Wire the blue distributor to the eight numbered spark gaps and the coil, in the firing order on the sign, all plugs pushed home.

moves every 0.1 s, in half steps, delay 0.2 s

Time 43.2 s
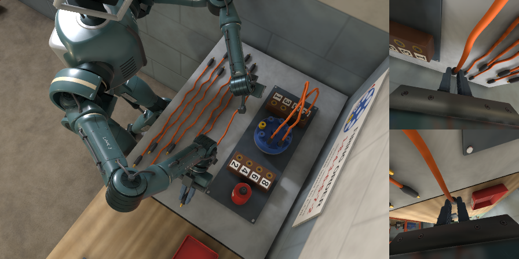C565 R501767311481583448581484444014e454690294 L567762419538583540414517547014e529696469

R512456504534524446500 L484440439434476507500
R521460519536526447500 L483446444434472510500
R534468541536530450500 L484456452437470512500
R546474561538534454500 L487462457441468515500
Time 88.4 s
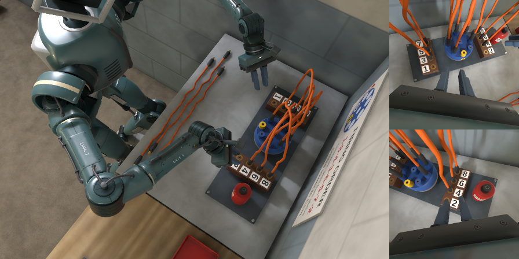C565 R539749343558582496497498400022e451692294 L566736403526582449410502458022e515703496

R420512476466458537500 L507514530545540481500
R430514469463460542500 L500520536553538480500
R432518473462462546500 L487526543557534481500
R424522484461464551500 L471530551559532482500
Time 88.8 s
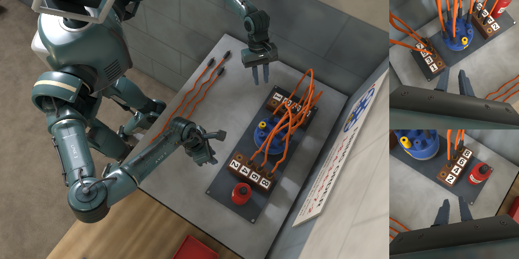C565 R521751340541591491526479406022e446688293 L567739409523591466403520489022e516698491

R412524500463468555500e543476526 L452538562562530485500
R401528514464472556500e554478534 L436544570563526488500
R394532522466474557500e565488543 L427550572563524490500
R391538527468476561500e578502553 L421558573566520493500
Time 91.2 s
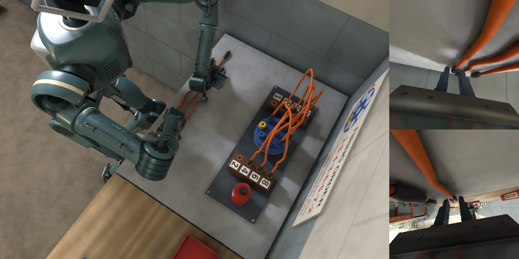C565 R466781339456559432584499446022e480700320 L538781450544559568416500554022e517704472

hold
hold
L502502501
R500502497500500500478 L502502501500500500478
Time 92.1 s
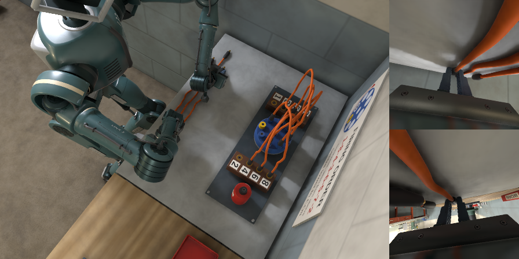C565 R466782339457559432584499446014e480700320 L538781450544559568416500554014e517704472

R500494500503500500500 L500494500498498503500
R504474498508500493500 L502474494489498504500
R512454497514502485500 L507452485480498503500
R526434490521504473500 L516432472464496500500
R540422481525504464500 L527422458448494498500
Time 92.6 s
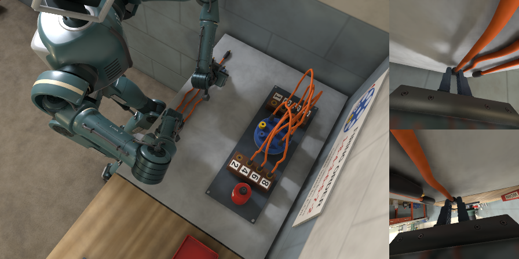C565 R467776338460565435584498445014e477695315 L539776449542565564415503553014e517700477

R556418473529506456500 L540420445438488495500e487452566
R570424465531510450500 L550424432432484493500e486464555
R581430461532512449500 L557430420431478492500
R586436458531514450500e389494450 L558434411431474492500
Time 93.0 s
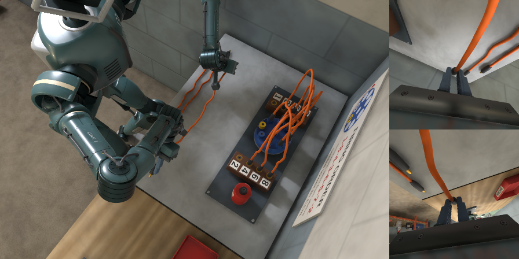C565 R478760333480586453578485439014e455682299 L547760438541584534412527540014e515690489

R590444458531518450500e408510462 L556442404432470493500
R588448462532520452500e425520473 L549450404435466495500
R578456471533520454500e436522478 L533458404437462500500
R569460480534522456500 L521462405439458504500
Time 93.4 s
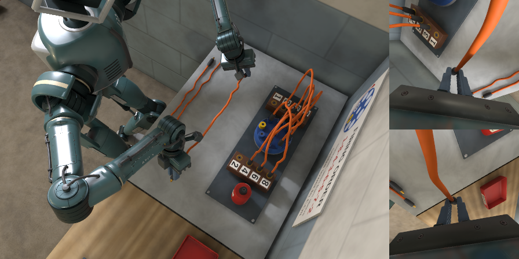C565 R497747324510597476562476426014e434683290 L559747418542591499409542502014e515690490

R555466492536526457500 L502466408441456508500
R543472500538528461500 L485474415444454510500
R536478505538528464500 L474480419447450512500e505514474
R534482506536528467500 L470484424452448516500e504510468
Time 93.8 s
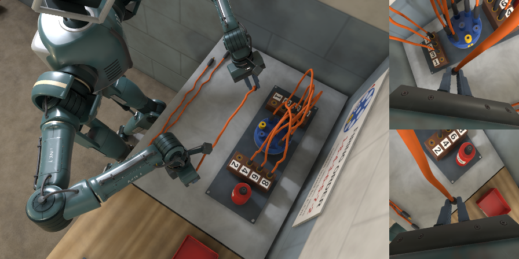C565 R509739322537593498540482410014e423689286 L560739399543586474415529456014e516694485

R542490497529530472500 L481488430462444513500e504508452
R553494488523532480500 L499494439471442511500e503506434
R569502480514530488500 L523502447481446505500e499502429
R577510476505524494500 L543510457490454503500
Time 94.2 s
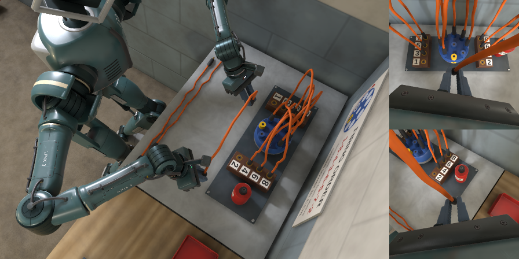C565 R519736321556583507517498401014e419693286 L557737384548582468439504421014e517696475

R579520483501516498500 L558520464497470500500
R579528490500510500500e575480517 L566528467500484500500
R571534497e571486519 L565534472
R563536500e559494518 L557536476
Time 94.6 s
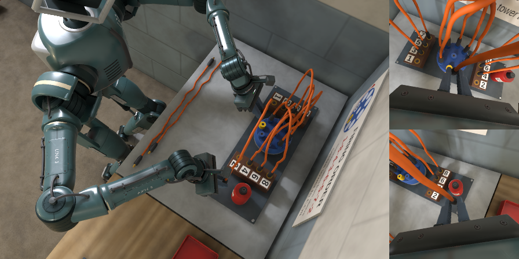C565 R535740318558581503503501400014e434689288 L568740375553581477460500408014e516698460

R550534501 L546534480500500497500
R537528501 L537530485
R523518500 L523520493
R512510501 L511512496
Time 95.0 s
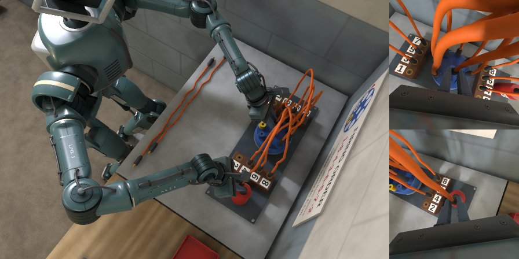C565 R547747318558581502503500400014e445688292 L578748371554581477461500408014e514703450

R504504501 L506504499
R502502501
hold
hold
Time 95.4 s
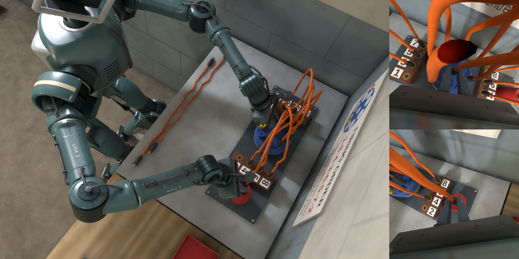C565 R548748318558581502503500400014e446689293 L580749370554581477461500408014e513704448

R501504498 L500506500
R502510497 L501510498
R502514497 L501516498
R502518497 L500518500
R500524497 L500522503500500503500
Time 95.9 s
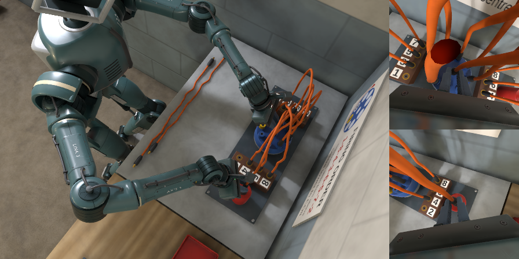C565 R549750318558581502503500400014e447690293 L580751370554581477461500408014e513705448

R497528498500500503500 L500528500502500504500
R495538496499500507500 L500538500504500505500
R494546495500502510500 L500544500502500507500
R494550495 L500548500504500508500
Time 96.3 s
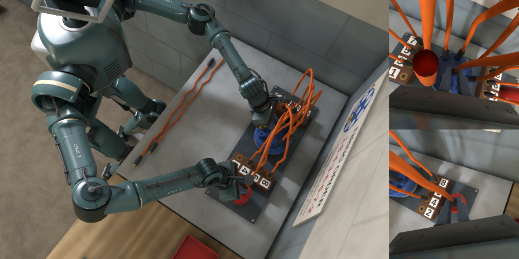C565 R549753318559581502504500400014e448691293 L580754370554581477461500408014e512707447

R494544495501500511500 L499542502
R495532496500500510500 L500532500504500505500
R497518498501500506500e503494502 L500518500502500504500
R498506499500500503500e497492500 L500506500
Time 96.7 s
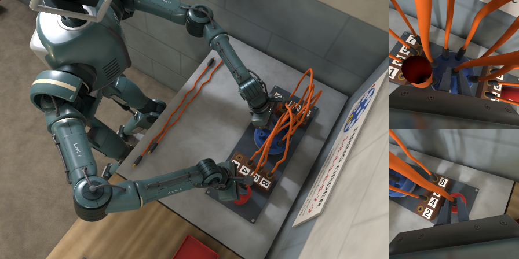C565 R549754318559581502503500400014e448692293 L580755370554581477461500408014e512708447

R498498499 L500498500502500501500
R498496499500500500500 L498496499
hold
hold
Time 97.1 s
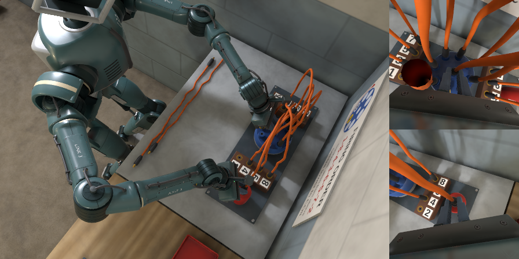C565 R549754318559581502504500400014e447691293 L580755370554581477461500408014e513707448

R500496500500500500510 L500496500498500499510
R500496500500500500508 L500496500498500499508
hold
R500500500 L500502500
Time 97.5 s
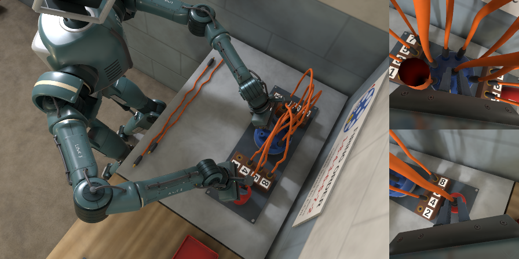C565 R549754318559581502504500400023e447691293 L580754370554581477461500408020e513707448

L500502500
R497498500 L499500502
R497496500 L497496500
R493486499 L495484504e504482508
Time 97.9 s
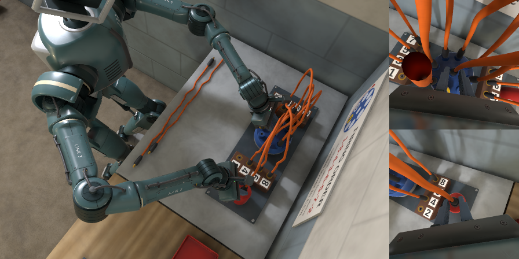C565 R549753318559581502504500400022e447691293 L580754370554581477461500408022e513707448

R487472500 L488474506e507476513
R473460502 L476460512
R459452501 L464454517
R442448500 L449446524
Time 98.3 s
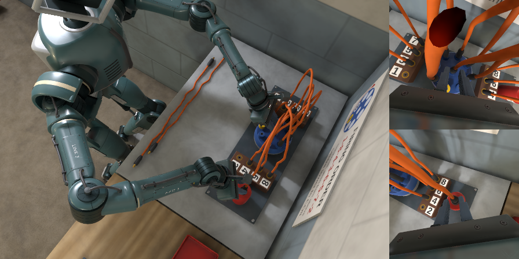C565 R546748318559581502504500400022e444689291 L577749372554581477461500408022e514703452

R425450503500498500500 L434452530502504501500
R413460508500492500500e421508482 L429460536502514501500
R409472513500486503500e418514485 L430470542502526501500
R414486522495478506500 L445484546507542498500
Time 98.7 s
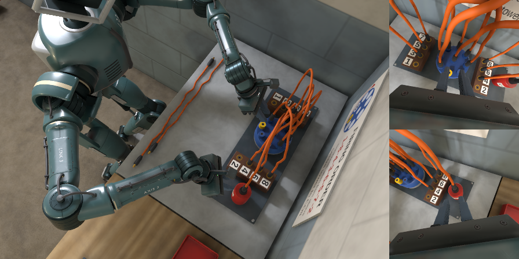C565 R531738318559580503506500400022e429690287 L564739377553581475457500410022e517697464

R428498528489470511500 L465496549514552495500
R447506522481468518500 L488504551526558492500
R462510516473468525500 L506510555535558487500
R472516514467470533500 L515516559544554486500e495478529
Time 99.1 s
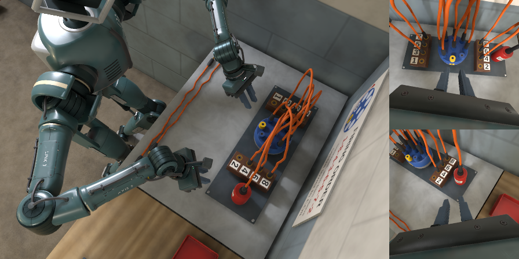C565 R515736322552585507525493403022e419692286 L556737388546582466429511431022e517696480

R476520514463474537500 L518520565551550486500
R472524524462474539500 L510522576555548487500
R463528535464476540500e581454530 L498528587557546491500
R450532552464478543500e589452538 L485532602558542494500
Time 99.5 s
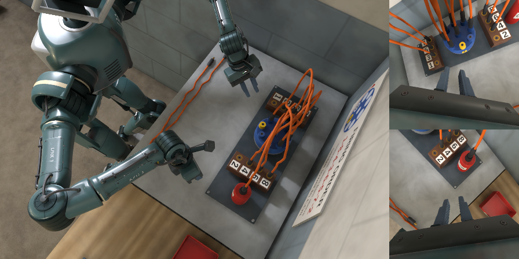C565 R509740326528595491548478415022e431685289 L559741402543588480412537471022e516692486

R439536566466480544500e599456551 L473536610561538496500
R432542579470480545500e608466563 L464540619563534500500
R430544585472482546500e620476583 L457544624563532503500
R432548589472486546500 L456548625564528506500
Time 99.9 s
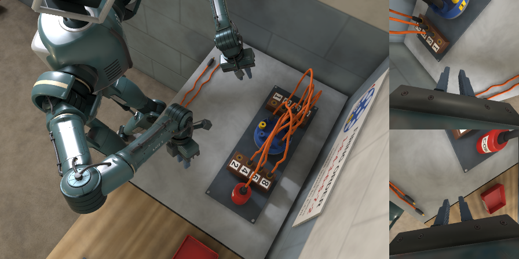C565 R496748340501595469568477430022e452676299 L553748425543590507410541516022e514688493

R434554588471488548500 L457554621565522507500
R440562585472490549500 L462562612568518507500
R447568575472492549500 L466568600568514507500e512518469
R461570561473494542500 L474568579560510504500
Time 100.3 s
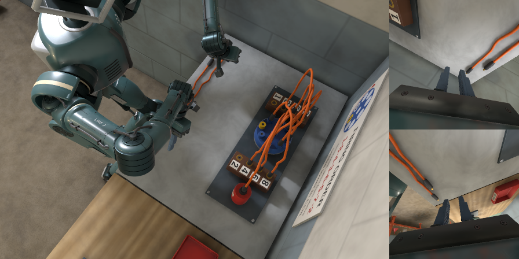C565 R482760358473581448580489441022e478679323 L544760450543581541414521547022e513689498

R474566543477496533500 L483562555548506499500
R485552529483498522500 L489552534532502497500
R493536515490500513500 L497536518518500496500
R498518506496500505500 L499516507508500496500
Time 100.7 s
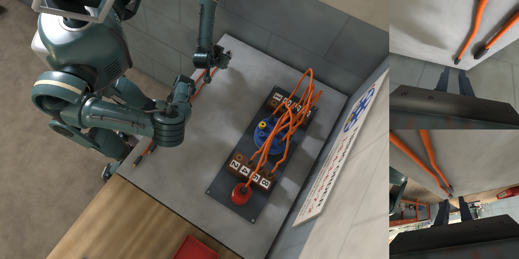C565 R476773368456561434583499444022e491696344 L540773463544562565417501556022e516696489

hold
hold
hold
R499504492 L505506506499500502500
R495508484500502500500 L511512516
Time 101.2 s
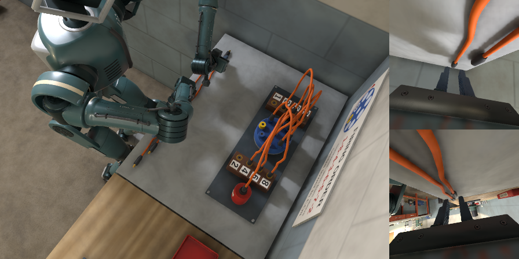C565 R475776369455559433583500444022e491699346 L540775464545558567417500556022e516698487

R491514475e497500488 L516518522
R490518470 L517522523
R492520471 L516520522
R492518478 L513518520
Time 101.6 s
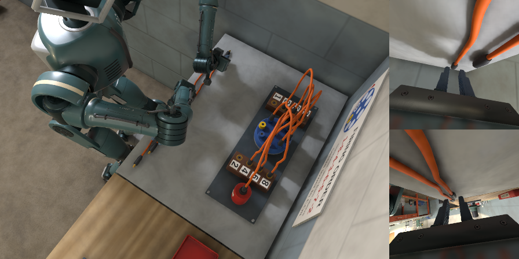C565 R474778365454559433583500444022e490699343 L542778468545559567417500556022e516699490

R493512487 L510512513
R495508491 L507508508
L502504504
hold
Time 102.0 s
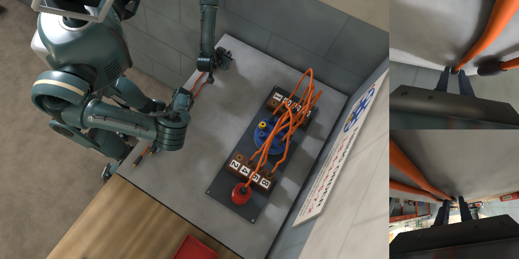C565 R473781361454559433583500444022e490700341 L545781471545559567417500556022e516700492

hold
R500500500498500499478 L500502503499500502477
hold
R500500500500500500500
hold
